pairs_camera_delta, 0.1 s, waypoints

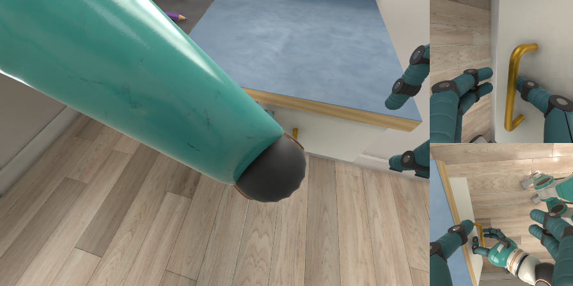R 205 -17 222, 0 59 80, -30 77 -57, 76, tips 0 -47 146, 12 46 147, -12 46 147. L 95 -7 432, 19 -12 97, 21 -96 -16, 26, tips 0 23 145, 12 -20 147, -12 -19 147. Base. Head -17 54. Camera 1021, 0 -59 -81

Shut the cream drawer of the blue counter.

R: position x=+1 y=+0 z=+0 rotation rx=+0.2 ry=+0.1 rz=-0.3 grip=-1 thumb thumb_x=+0 thumb_y=+0 thumb_z=+0 index index_x=+0 index_y=+0 index_z=+0 middle middle_x=+0 middle_y=+0 middle_z=+0 | L: position x=-2 y=-1 z=-2 rotation rx=+0.8 ry=-0.2 rz=+0.1 grip=+22 thumb thumb_x=+0 thumb_y=+19 thumb_z=+1 index index_x=+0 index_y=-4 index_z=+0 middle middle_x=+0 middle_y=-4 middle_z=+0 | base forward=-1 left=+0 turn_left=+0.0 | head pan=+0.6 tilt=-0.2
